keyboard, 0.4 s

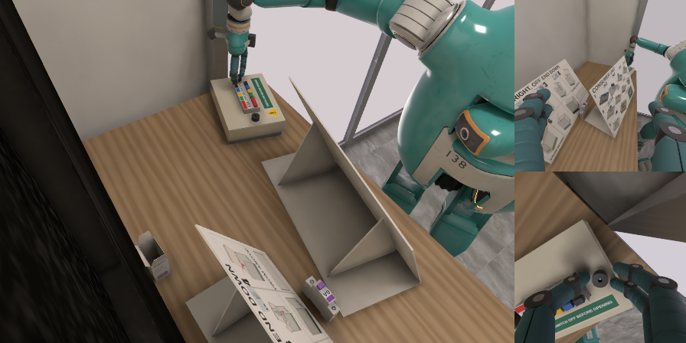R -14 662 873, 0 100 -1, 16 1 99, 28, tips 0 -22 145, 12 25 146, -12 20 147. L 424 326 158, -71 40 58, 63 0 78, 126, tips 0 75 145, 12 -74 147, -12 -74 147. Base. Camera 739, 5 78 62, 100 -7 0

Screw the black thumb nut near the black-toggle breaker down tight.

R> d1 r5 s1 q24 x4 index 0 -9 0
